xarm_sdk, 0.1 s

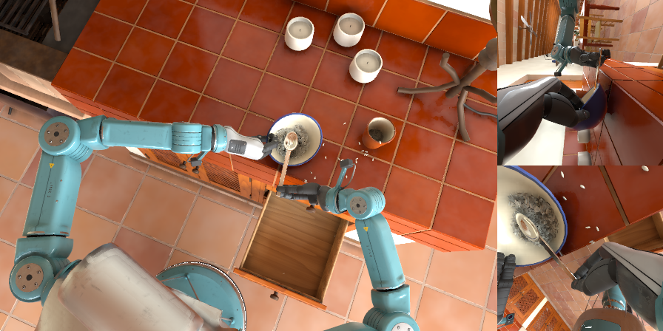R 513 -159 908, -23 97 -9, 16 -5 -99, 0, tips 12 37 124, 18 50 125, 2 49 124. L 611 -78 955, 68 -31 -67, 17 95 -26, 0, tips 18 -43 123, 19 -58 125, 4 -55 124. Camera 305 -156 1857, 24 10 -97, 37 -93 -1
right.set_servo_cartesian([513.2, -159.3, 908.4, -95.3, -8.4, 14.0])
right.set_gripper_position(0)
right.move_thumb(12.1, 37.0, 124.0)
right.move_index(18.0, 50.5, 125.5)
right.move_middle(1.8, 49.4, 124.2)
left.set_servo_cartesian([610.7, -77.5, 955.1, -158.9, 44.0, -175.4])
left.set_gripper_position(0)
left.move_thumb(17.6, -43.1, 123.3)
left.move_index(19.3, -57.6, 125.0)
left.move_middle(3.9, -55.0, 124.3)

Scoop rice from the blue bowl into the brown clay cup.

right.set_servo_cartesian([511.0, -161.3, 919.4, -95.3, -8.6, 13.6])
right.move_thumb(13.7, 61.1, 114.1)
right.move_index(19.5, 33.7, 118.2)
right.move_middle(5.4, 38.4, 117.5)
left.set_servo_cartesian([610.5, -77.5, 955.6, -158.6, 44.1, -175.2])
left.move_thumb(19.6, -68.1, 110.3)
left.move_index(19.7, -37.3, 115.9)
left.move_middle(5.0, -42.5, 116.6)
